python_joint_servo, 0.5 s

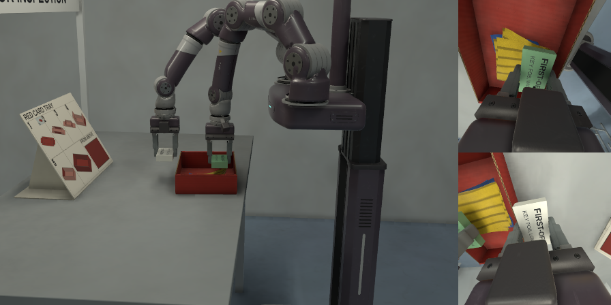R joints -16 42 43 61 0 34 -77, 492 -69 100, 0 0 -100, 100 5 0, 54. L joints -47 37 42 86 0 14 -40, 311 -75 78, 0 0 -100, -100 -6 0, 54. Torso joints 790. Base. Camera 241 1696 580, 2 -97 -26, -100 -2 1
right.servo_j([-0.272, 0.733, 0.752, 1.067, -0.002, 0.588, -1.347])
right.gripper.move(0.054)
left.servo_j([-0.814, 0.654, 0.726, 1.508, -0.008, 0.246, -0.691])
left.gripper.move(0.054)
torso.move(0.790)
base.move(0.000, 0.000, 0.000)

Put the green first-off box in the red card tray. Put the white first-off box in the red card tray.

right.servo_j([-0.273, 0.732, 0.752, 1.068, -0.001, 0.588, -1.343])
right.gripper.move(0.052)
left.servo_j([-0.813, 0.751, 0.737, 1.442, -0.011, 0.204, -0.689])
left.gripper.move(0.052)
